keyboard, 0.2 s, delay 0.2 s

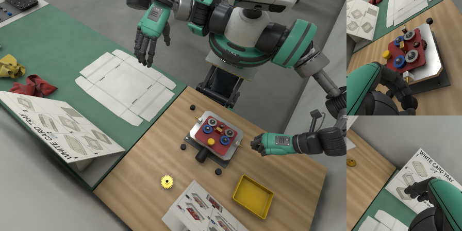R -39 407 464, 0 100 0, -54 0 -84, 96, tips 15 -12 123, 21 106 124, 4 106 125, -13 107 122, -28 104 102. L 355 638 221, 1 100 1, 95 0 -32, 17, tips 15 -30 124, 23 -63 125, 5 -62 125, -10 -43 56, -22 -42 51. Base. Camera 766, 2 87 49, 100 -3 0

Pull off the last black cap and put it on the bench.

L> d1 f38 x15
